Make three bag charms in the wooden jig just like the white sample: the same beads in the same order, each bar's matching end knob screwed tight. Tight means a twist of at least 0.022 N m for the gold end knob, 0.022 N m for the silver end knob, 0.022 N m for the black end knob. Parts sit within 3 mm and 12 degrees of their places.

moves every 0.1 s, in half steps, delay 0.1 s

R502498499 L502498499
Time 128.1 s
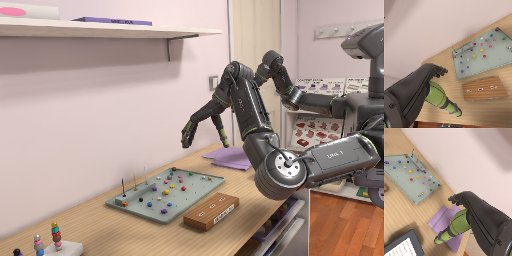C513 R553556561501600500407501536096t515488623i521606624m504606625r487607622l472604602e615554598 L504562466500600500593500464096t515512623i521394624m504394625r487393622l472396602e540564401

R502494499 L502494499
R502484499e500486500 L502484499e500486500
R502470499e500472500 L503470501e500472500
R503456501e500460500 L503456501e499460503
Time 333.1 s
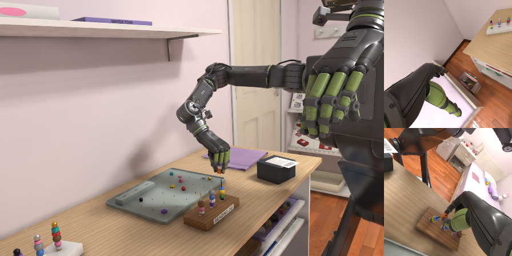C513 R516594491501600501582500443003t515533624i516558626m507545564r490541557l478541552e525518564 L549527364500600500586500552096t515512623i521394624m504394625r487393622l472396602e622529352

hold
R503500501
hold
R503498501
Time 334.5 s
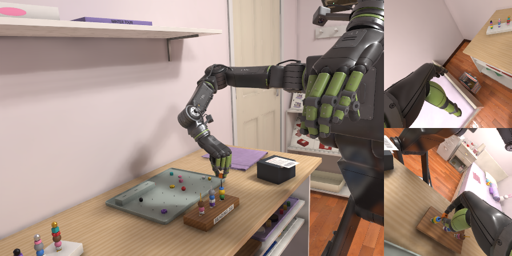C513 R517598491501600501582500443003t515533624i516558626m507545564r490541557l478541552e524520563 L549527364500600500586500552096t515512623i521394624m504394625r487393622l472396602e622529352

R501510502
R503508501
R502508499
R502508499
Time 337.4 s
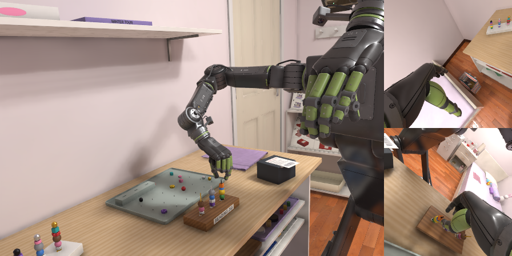C513 R516599491501600501582500443010t515529625i515565625m506543574r490540566l478539559e524520562 L549527364500600500586500552096t515512623i521394624m504394625r487393622l472396602e622529352

Rl501500501
hold
R501498502
R502498503
hold
R503498501
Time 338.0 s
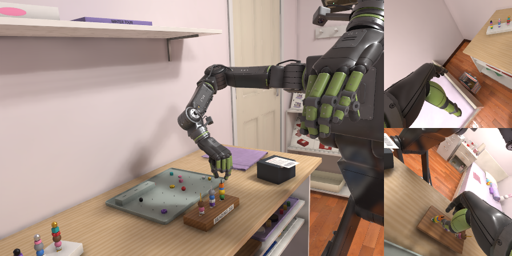C513 R516599492501600501582500443010t515529625i515565625m506543574r490540566l479539559e524520563 L549527364500600500586500552096t515512623i521394624m504394625r487393622l472396602e622529352

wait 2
Rt500499500i500502501
Rt500490501i499512502
Rt500476502i499526502
Rt501467500i500534498
Rt501469498i501528496
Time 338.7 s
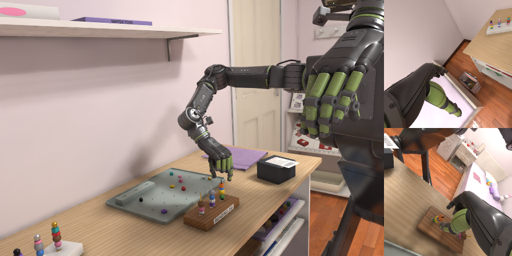C513 R516599492501600501582500443044t515508627i514591628m506543574r490540566l479539559e524520562 L549527364500600500586500552096t515512623i521394624m504394625r487393622l472396602e622529352

Rt500480496
hold
hold
hold
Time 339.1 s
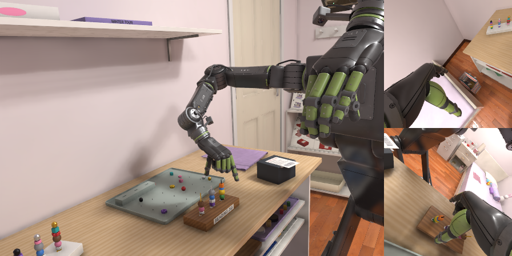C513 R516599492501600501582500443071t515488623i515605624m506543574r490540566l479539559e524520562 L549527364500600500586500552096t515512623i521394624m504394625r487393622l472396602e622529352

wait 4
R503498501498498501500t500502501i500499500
R501494502498488501500t500515501i499489501
R499492503500476500500t500517499
R493490507500460500500i500485495
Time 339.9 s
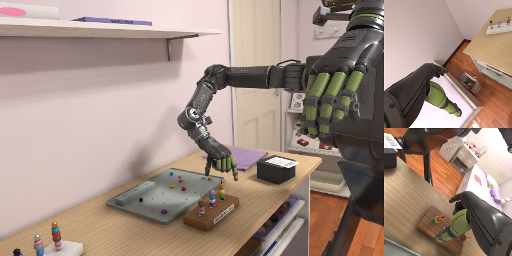C513 R516598492501600500587500450054t515500624i515596625m506543574r490540566l479539559e523520561 L549527365500600500586500552096t515512623i521394624m504394625r487393622l472396602e622529352

R484490512500450500500t500508493i500486488
R475494521502444499500t501510486i501486483e478494457
R468498528502444499500t501510486i501489488e479492456
R459502536500444500500t502511489i502490494
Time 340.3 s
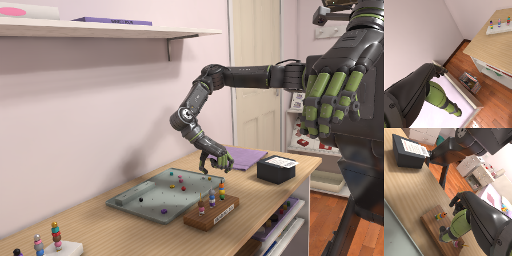C513 R511597496501600500599499488032t516514611i516578609m506543574r490540566l479539559e519518553 L549527364500600500586500552096t515512623i521394624m504394625r487393622l472396602e622529352

R453506542500444500500t501511495i501490499
R451508543500442500500t501508498i501495500
R451510543502442499500t500503500i500497500
R451512543503442501500
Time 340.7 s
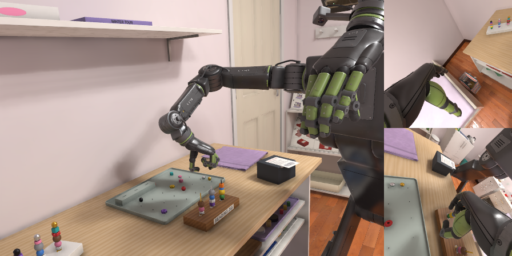C513 R500599505502600500595498530018t517524606i517569608m506543574r490540566l479539559e516519546 L549527365500600500586500552096t515512623i521394624m504394625r487393622l472396602e622529352

R451514543501444502500
R450514544501444502500t500499500
R450514544501442502500t500502499i501496499m500500499r500500499e493498478
R451514543501442502500t500503500i500499500m501500500r500501500
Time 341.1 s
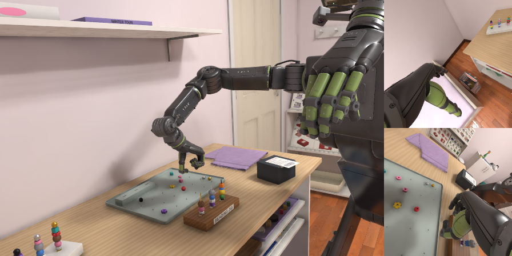C513 R489603514502600501575498566018t517523607i517568608m506543574r490540566l479539559e515520542 L549527364500600500586500552096t515512623i521394624m504394625r487393622l472396602e622529352

R451514543501442502500t500503499i500497499m500500499
R451514543503442501500t500501500i499501500m500500501r500500501
R451514543501444502500i500501500
R451516543501444502500e505514516 Le500500500
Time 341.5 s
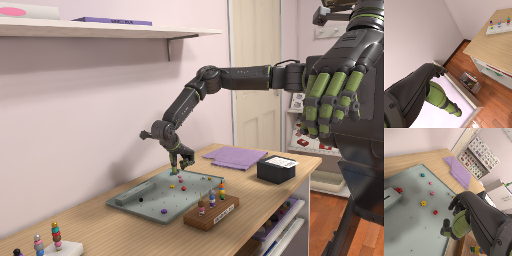C513 R478606523502600502541497591014t517526606i517567607m506543574r490540566l479539559e515520542 L549527364500600500586500552096t515512623i521394624m504394625r487393622l472396602e622529352

R451516543501442502500e507520526
R451516543501442502500e508518528
R451516543499442503500e512518533 Le497502502
R451516543499442503500e513520535
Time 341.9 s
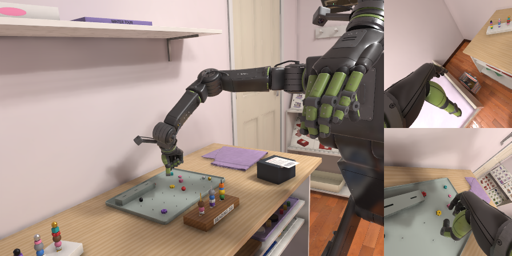C513 R467610532502600503500497600015t517526606i517568607m506543575r490540566l479539559e517524548 L549527364500600500586500552096t515512623i521394624m504394625r487393622l472396602e622530352

R450516541499442503500
R455522541501444502500
R455520541499444503500
R459520536499442503500e518518536
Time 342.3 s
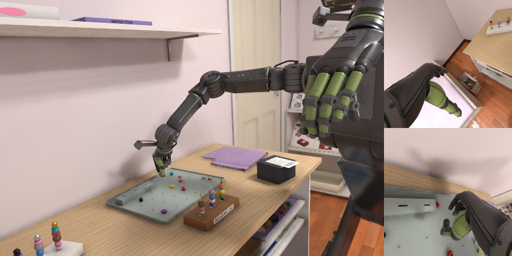C513 R456615541501600504459497591015t517526606i517568607m506543575r490540566l479539559e520526555 L549527365500600500586500552096t515512623i521394624m504394625r487393622l472396602e622530352

R466518529499442503500 Le502494499
R476518522499448503500
R485514514499456503500
R493512507499466503500
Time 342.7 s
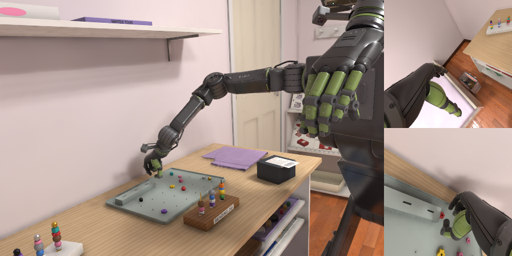C513 R450619546499600504428497569015t517526606i517568607m506543575r490540566l479539559e523528561 L549527365500600500586500552096t515512623i521394624m504394625r487393622l472396602e622529352

R498506501498476501500
R501502502498486501500
hold
R502498499
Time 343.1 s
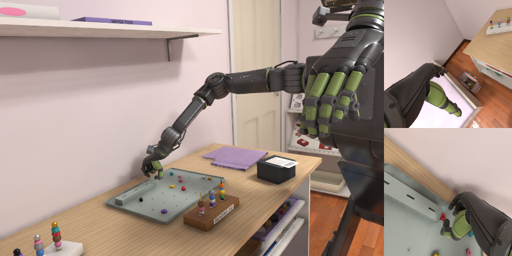C513 R450620547498600503420497560015t517526606i517568607m506543575r490540566l479539559e524528563 L549527365500600500586500552096t515512623i521394624m504394625r487393622l472396602e622529352

hold
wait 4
R503496498
hold
hold
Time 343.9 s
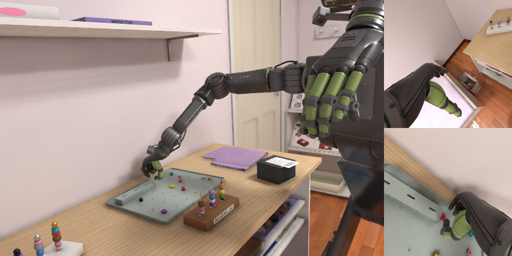C513 R450620546498600503420497560015t517526606i517568607m506543575r490540566l479539559e524528563 L549527365500600500586500552096t515512623i521394624m504394625r487393622l472396602e622529352

hold
R503506501500498500500
R504518502500496500500
R504528502500494500500
R503528501501494502500
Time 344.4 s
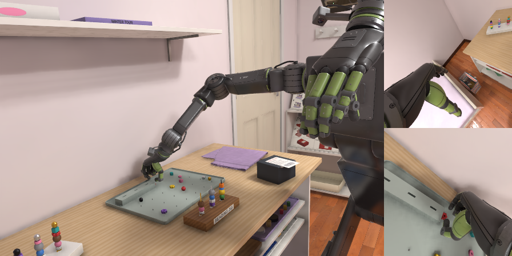C513 R450624547498600503419497558015t517526606i517568607m506543575r490540566l479539559e524530562 L549527365500600500586500552096t515512623i521394624m504394625r487393622l472396602e622529352

R501520502
R503514501
hold
hold
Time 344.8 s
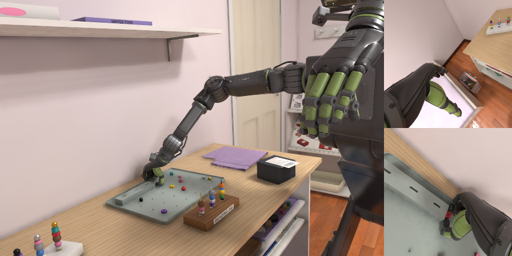C513 R450628547497600503418496557015t517526606i517568607m506543575r490540566l479539559e523532561 L549527365500600500586500552096t515512623i521394624m504394625r487393622l472396602e622529352

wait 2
Rt501500501
Rt501504500i500495500
hold
Rt501504500
Rt500503500i500495500
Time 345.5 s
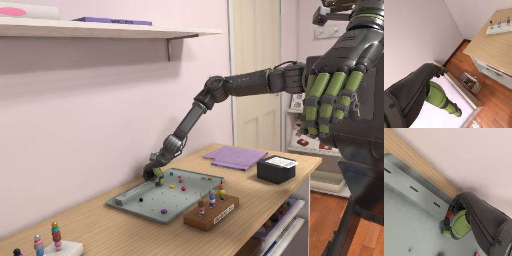C513 R450628547498600503418496557009t517529606i518564608m506543575r490540566l479539559e523532561 L549527365500600500586500552096t515512623i521394624m504394625r487393622l472396602e622529352

Rt500499500i500499499m500501500
Rt500501499i501497498m500500498r500500498l500500498
Rm500500497r500500497
Rt500503499i500496499m500500497r500500497l501500497
Rm500500497r500500497
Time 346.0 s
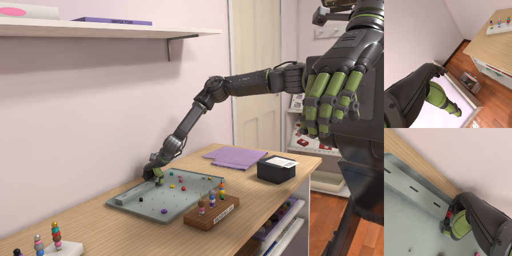C513 R450628547498600503418496557009t517530605i518563607m506543572r490540564l479539558e523532561 L549527365500600500586500552096t515512623i521394624m504394625r487393622l472396602e622529352

Rt500502500m500500497r500500497l501500498
Rt500501500i500498499m500500497r500500497l500500498
Rm500500497r500501498l500501498
Rm500501498
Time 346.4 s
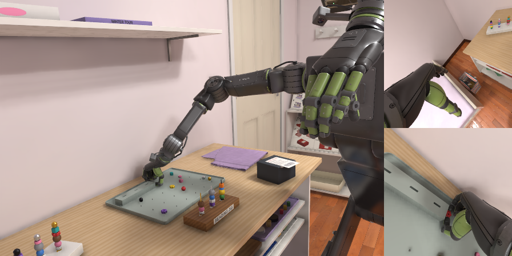C513 R450628547497600503418496557008t517530606i518563608m506543569r490540561l479540555e523532561 L549527365500600500586500552096t515512623i521394624m504394625r487393622l472396602e622529352

Rm500501500
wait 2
R503492501
R503486501
R502478499
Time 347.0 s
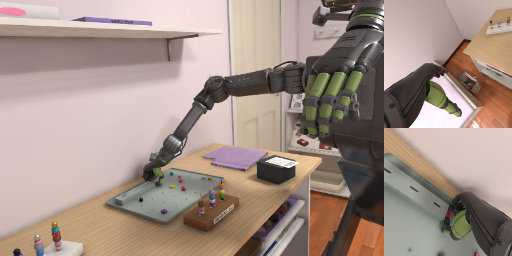C513 R450627547497600503418496557009t518530606i518563607m506544568r490541560l479540554e524531562 L549527365500600500586500552096t515512623i521394624m504394625r487393622l472396602e622529352

R502472499
R502462499
R503456498500498500500
R507454493500494500500
